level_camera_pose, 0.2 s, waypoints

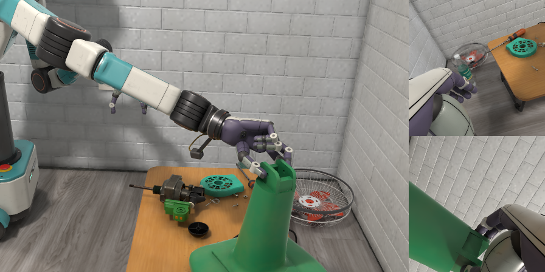R 152 396 725, 38 28 -88, 92 0 39, 36, tips 14 19 122, 24 70 123, 5 71 123, -8 29 64, -17 31 57. L -233 529 1351, 0 94 -34, -98 -6 -16, 88, tips 15 4 122, 21 -98 120, 4 -99 123, -13 -100 119, -28 -98 101. Camera 951, 2 41 91, 100 -4 0
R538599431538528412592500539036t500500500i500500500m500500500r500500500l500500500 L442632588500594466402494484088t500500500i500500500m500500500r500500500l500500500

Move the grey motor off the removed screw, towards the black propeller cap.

R536599430535528411593500537021t503547477i496474491m500475489r500500499l501500501 L442632588500594466402495484088r501499500
